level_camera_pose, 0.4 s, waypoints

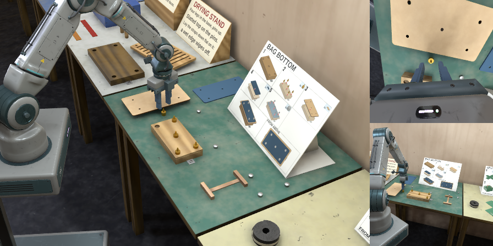R -83 1035 1490, 0 100 0, 71 0 70, 36. Base. Camera 1090, 0 60 80, 100 0 0
R479759623500600500571500570036 B500500500

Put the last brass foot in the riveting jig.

R479760623500600500571500570036
